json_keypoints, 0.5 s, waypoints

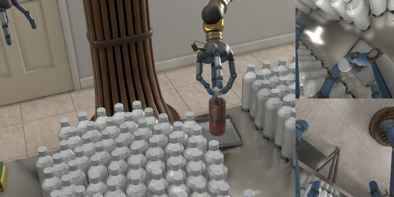R 457 -584 328, 0 0 -100, 0 100 0, 195, tips 0 -110 179, 109 0 179, 0 109 179, -109 0 179. L 1041 103 198, 63 -21 -75, -31 -95 0, 23, tips 0 21 178, 115 0 177, 1 -21 178, -116 0 177. Camera 2394 -497 1144, -81 20 -55, 29 95 -8
{"right": {"points": [456.8, -583.5, 447.6, 456.5, -691.2, 327.6, 456.5, -475.8, 327.6], "thumb": [0.0, -109.6, 178.9], "index": [109.4, 0.0, 179.0], "middle": [0.0, 109.4, 179.0], "ring": [-109.4, 0.0, 179.0]}, "left": {"points": [965.8, 127.8, 288.2, 1034.6, 82.3, 198.4, 1047.9, 123.1, 198.2], "thumb": [0.0, 21.1, 178.1], "index": [115.1, 0.0, 177.4], "middle": [0.6, -21.4, 177.8], "ring": [-115.5, 0.0, 176.8]}}

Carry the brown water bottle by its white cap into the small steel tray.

{"right": {"points": [456.5, -584.0, 447.5, 456.3, -691.8, 327.6, 456.4, -476.4, 327.5]}, "left": {"points": [963.8, 127.9, 289.6, 1031.9, 81.8, 199.3, 1046.1, 125.8, 199.3], "thumb": [0.0, 23.7, 178.3], "index": [115.0, 0.0, 177.5], "middle": [0.6, -22.5, 177.9], "ring": [-115.1, 0.0, 177.0]}}
